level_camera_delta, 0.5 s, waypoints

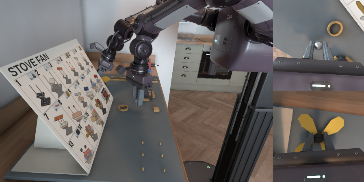R -195 315 835, -48 87 -10, -20 0 98, 26. L 19 320 626, -1 100 0, -57 -1 82, 23. Base. Camera 381, 2 40 91, 100 -5 0

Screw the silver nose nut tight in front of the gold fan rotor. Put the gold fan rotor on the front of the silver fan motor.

R565396499500500499474 L442418435500500500478 B500500500
